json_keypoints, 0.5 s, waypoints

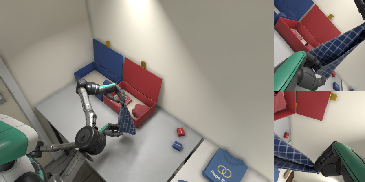R 609 -61 363, 8 -93 -37, 100 9 0, 0, tips 13 41 125, 17 52 126, 4 48 126, -12 47 122, -27 49 109. L 554 -90 170, 64 -75 -18, -74 -66 11, 19, tips 15 -30 125, 21 -64 126, 4 -65 125, -13 -64 122, -28 -66 109. Base. Camera 136 -615 1205, 50 47 -73, 68 -73 -1
{"right": {"points": [599.1, 50.3, 407.4, 599.1, -61.7, 363.1, 619.0, -59.9, 363.2], "thumb": [13.1, 40.6, 124.8], "index": [17.3, 51.7, 125.8], "middle": [3.7, 47.6, 125.6], "ring": [-12.5, 47.2, 122.0], "little": [-27.1, 48.6, 108.7]}, "left": {"points": [478.0, 0.4, 191.2, 539.8, -102.5, 171.8, 569.1, -76.6, 167.3], "thumb": [15.1, -30.0, 124.6], "index": [21.0, -64.0, 125.6], "middle": [4.1, -64.7, 125.0], "ring": [-12.6, -64.1, 121.6], "little": [-27.8, -66.4, 109.4]}, "base": [0.0, 0.0, 0.000]}

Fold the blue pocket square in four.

{"right": {"thumb": [17.9, 66.1, 114.1], "index": [19.8, 35.7, 119.9], "middle": [4.8, 41.0, 122.3], "ring": [-12.4, 47.9, 121.9], "little": [-27.1, 48.5, 108.8]}, "left": {"points": [481.8, 1.6, 190.3, 550.3, -95.4, 169.8, 566.2, -81.3, 167.4], "thumb": [15.2, -39.2, 124.6], "index": [21.1, -52.7, 125.8], "middle": [4.1, -56.2, 125.1], "ring": [-12.6, -54.6, 121.7], "little": [-27.9, -54.8, 109.4]}, "base": [-0.2, 0.2, -0.001]}
